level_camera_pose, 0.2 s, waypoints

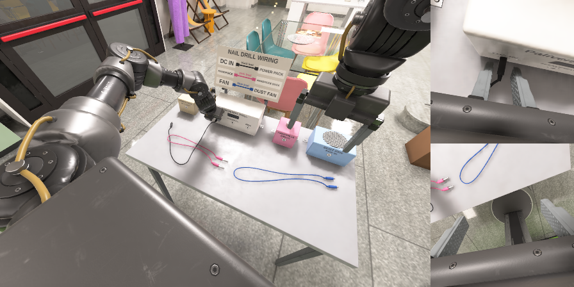R 231 274 257, 0 100 0, 81 0 -58, 110. L 3 590 670, 23 86 45, 89 0 -45, 28. Camera 1476, 0 77 64, 100 0 0
R558568314500600500581500442110 L501647418523586545589500455028

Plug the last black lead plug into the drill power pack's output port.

L494640414521587545591500458028
